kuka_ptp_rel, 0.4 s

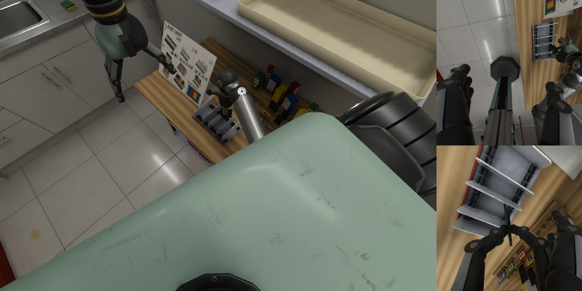R joints 7 3 11 100 -16 -100 47, 518 -330 134, 10 -10 -99, 72 -68 14, 0, tips 0 -9 144, 23 78 145, 0 7 146, -23 78 145. L joints 130 3 -110 92 -71 39 -91, 484 -39 503, 0 0 -100, 0 -100 0, 126, tips 0 76 145, 23 -74 147, 0 -74 147, -23 -74 147. Torso joints 917. Base. Head -31 66. Camera 106 -32 820, 35 -21 -91, -52 -86 0

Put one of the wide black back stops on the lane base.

R: PTP_REL {A1 0.71, A2 2.77, A3 -3.58, A4 -3.19, A5 6.75, A6 0.64, A7 11.47}
